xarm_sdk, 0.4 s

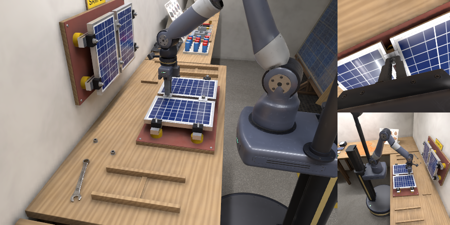R 469 -118 95, 0 0 -100, -10 -100 0, 12. Base. Camera 258 873 604, 17 -84 -52, -98 -21 1
arm.set_servo_cartesian([468.6, -118.5, 94.9, -179.9, 0.2, -5.6])
arm.set_gripper_position(93)
base.move(0.0, 0.0, 0.0)

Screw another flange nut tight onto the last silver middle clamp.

arm.set_servo_cartesian([469.4, -118.3, 95.3, -180.0, -0.1, 26.2])
arm.set_gripper_position(209)
base.move(-0.1, 0.0, 0.0)
